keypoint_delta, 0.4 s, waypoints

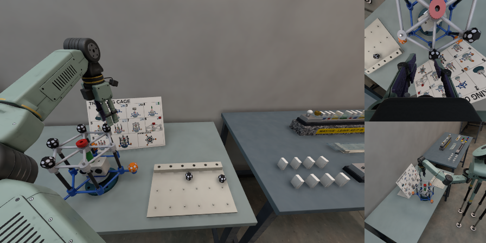R -303 292 464, 0 100 0, -88 0 47, 43. Base. Camera 580, 0 55 83, 100 0 0

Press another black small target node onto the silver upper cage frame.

R626545457502500502499501495
